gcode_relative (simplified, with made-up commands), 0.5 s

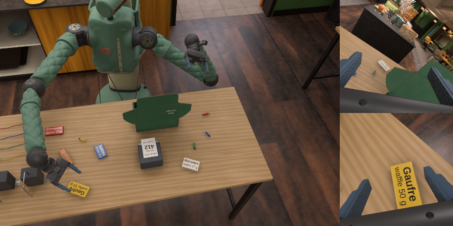R 1107 -59 104, 18 62 -76, 95 -31 -3, 88. L 531 547 301, 99 14 -10, 17 -89 43, 110. Base. Camera 1636 359 1423, -58 3 -81, -1 100 4

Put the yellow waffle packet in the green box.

T1 G91 G1 X5.1 Y-3.5 Z-3.5 A-0.4 B-1.1 C0.5 S87.9
